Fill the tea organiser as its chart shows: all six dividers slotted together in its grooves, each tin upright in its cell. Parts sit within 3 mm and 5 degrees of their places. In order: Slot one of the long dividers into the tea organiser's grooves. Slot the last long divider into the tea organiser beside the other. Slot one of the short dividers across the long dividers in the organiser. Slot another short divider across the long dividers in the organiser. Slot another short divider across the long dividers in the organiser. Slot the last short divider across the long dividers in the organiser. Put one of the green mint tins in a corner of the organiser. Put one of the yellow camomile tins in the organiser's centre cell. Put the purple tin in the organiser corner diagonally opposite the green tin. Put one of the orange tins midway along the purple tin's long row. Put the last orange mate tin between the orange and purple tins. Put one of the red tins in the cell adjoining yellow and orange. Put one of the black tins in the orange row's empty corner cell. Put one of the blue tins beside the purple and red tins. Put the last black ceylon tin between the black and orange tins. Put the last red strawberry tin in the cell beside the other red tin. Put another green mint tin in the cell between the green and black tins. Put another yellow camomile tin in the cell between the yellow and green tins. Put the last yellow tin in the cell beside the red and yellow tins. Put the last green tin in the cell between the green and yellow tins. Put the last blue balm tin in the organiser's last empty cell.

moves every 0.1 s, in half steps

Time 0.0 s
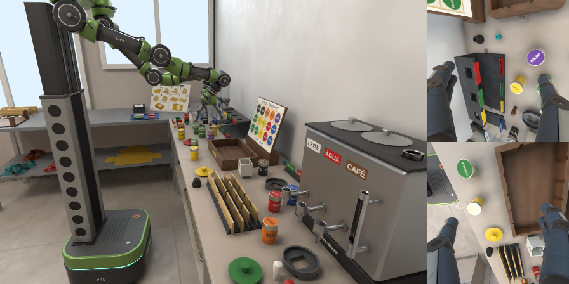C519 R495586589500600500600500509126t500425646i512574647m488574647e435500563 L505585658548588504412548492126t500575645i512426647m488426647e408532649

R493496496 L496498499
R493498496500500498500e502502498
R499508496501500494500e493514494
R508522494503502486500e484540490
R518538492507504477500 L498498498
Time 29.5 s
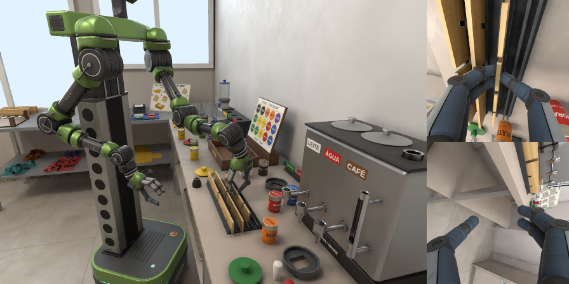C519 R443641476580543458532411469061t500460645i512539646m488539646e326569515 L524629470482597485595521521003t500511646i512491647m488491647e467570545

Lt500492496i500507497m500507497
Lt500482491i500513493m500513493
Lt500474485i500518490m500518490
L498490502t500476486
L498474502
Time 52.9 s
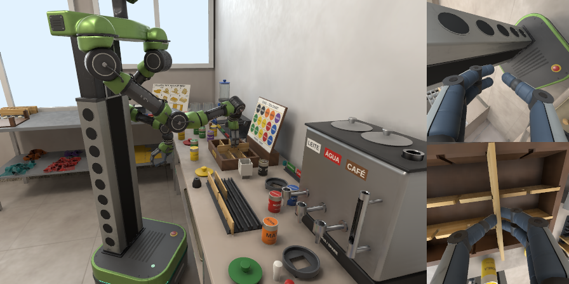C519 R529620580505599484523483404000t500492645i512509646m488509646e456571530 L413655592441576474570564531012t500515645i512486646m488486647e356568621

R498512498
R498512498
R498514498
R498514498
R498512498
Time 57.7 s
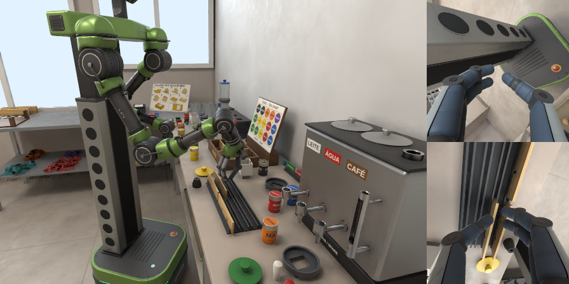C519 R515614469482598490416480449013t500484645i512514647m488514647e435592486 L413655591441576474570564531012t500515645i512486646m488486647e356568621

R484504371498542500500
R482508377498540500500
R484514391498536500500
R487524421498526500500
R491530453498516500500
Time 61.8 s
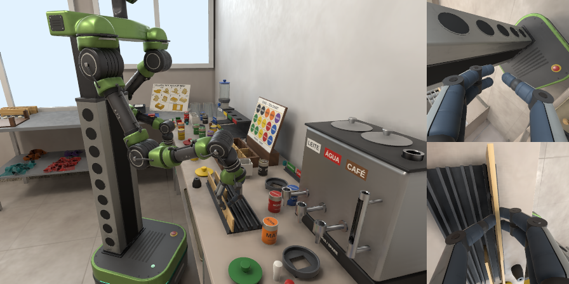C519 R512625442480598495405479477000t500491644i512508646m488507646e433592477 L413655591441577474570564531012t500515645i512486646m488486647e356568621

R500436502m500482491
R499418510500498500500
R502404526500492500500
R508406557500480500500
R513422589500468498500
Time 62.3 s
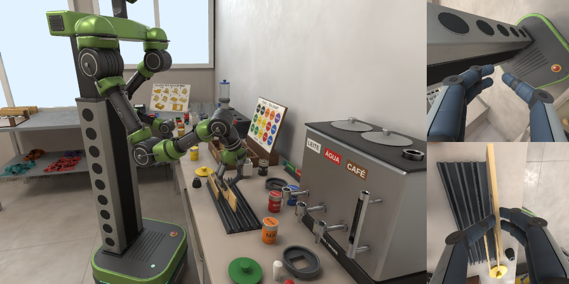C519 R513608447480598494407479470000t500491644i512508646m488507646e438589477 L413655591441577474570564531012t500515645i512486646m488486647e356568621

R516448615500458498500
R518468625500454498500
R519486631500454500500
R519494631500454500500
R519498631500452498500
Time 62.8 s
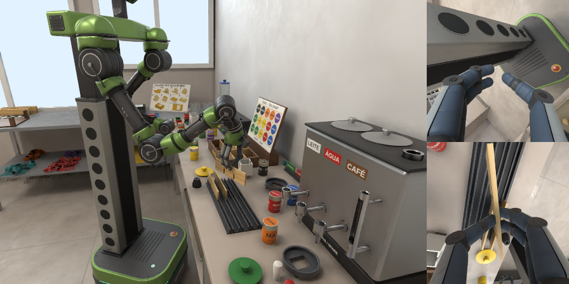C519 R518602474485598487422480441000t500491644i512507646m488507646e441589486 L413655591441577474570564531012t500515645i512486646m488486647e356568621

R518498629502452498500
R518498629502452498500
R518498629502454498500
R519500631502454498500
R519500631502454498500
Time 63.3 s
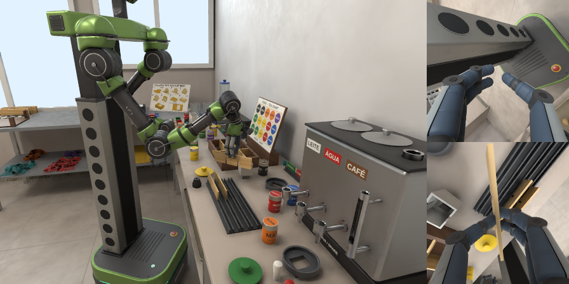C519 R523602503492598483448481417000t500491644i512507646m488507646e444589496 L413655591441577474570564531012t500515645i512486646m488486647e356568621

R518500629502452498500
R518498629502452498500
R518498629502452498500
R518498629502452498500
R518498629502452498500
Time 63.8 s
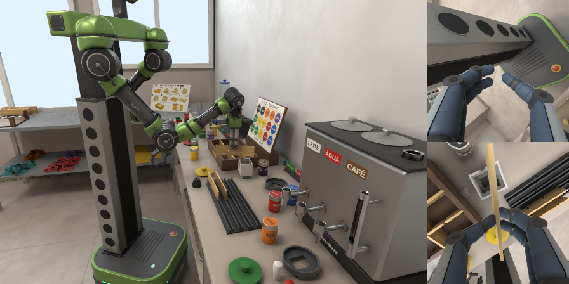C519 R527602531500598481481482404000t500491644i512507646m488507646e449585507 L413655591441576474570564531012t500515645i512486646m488486647e356568621

R518498629502454498500
R518500629502454498500
R518504625504454499500
R516522615504458499500
R514538597504464499500
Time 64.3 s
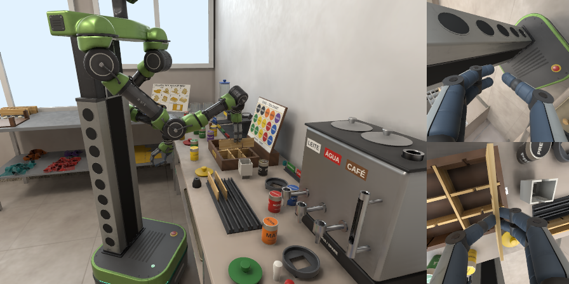C519 R532605558506598483514483402000t500491644i512507646m488507646e455577519 L413655592441576474570564531012t500515645i512486646m488486647e356568621

R507548566502476498500
R503546534502486498500
R500532512
hold
hold
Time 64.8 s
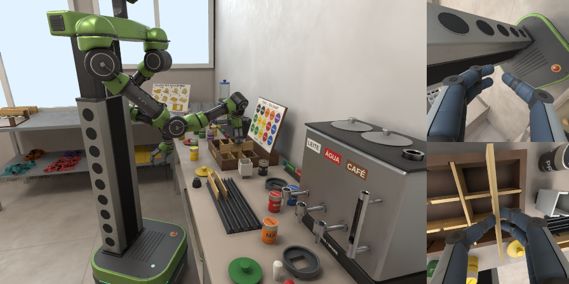C519 R533612565508598485522483404000t500491644i512507646m488507646e456575523 L413655592441576474570564531012t500515645i512486646m488486647e356568621

hold
hold
hold
hold
R497498494
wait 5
R500500500498498500500t500522488i500481490m500481490
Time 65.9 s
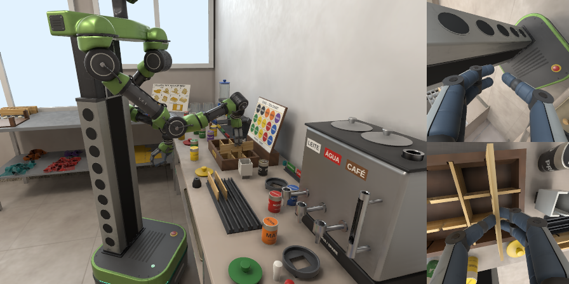C519 R533612564508599485522483404000t500491644i512507646m488507646e455575522 L413655592441576474570564531012t500515645i512486646m488486647e356568621

R500504500
R500506500
R498508498
R498508498
R496506499
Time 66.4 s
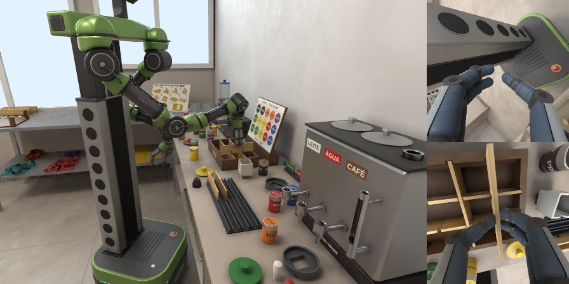C519 R533614564508598484523483404000t500491644i512507646m488507646e456575523 L413655592441576474570564531012t500515645i512486646m488486647e356568621

R496504499
R494504499
R496504499
R496506499500500502500
R498506498
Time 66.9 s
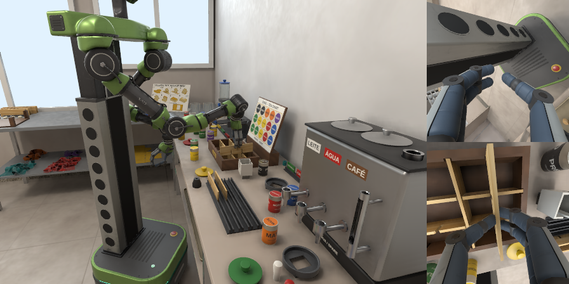C519 R533615564508598484523483404000t500491644i512507646m488507646e455576523 L413655592441576474570564531012t500515645i512486646m488486647e356568621

R500506498499500504500
R502506498
R502508500499500504500
R502510500
R500512500501500504500
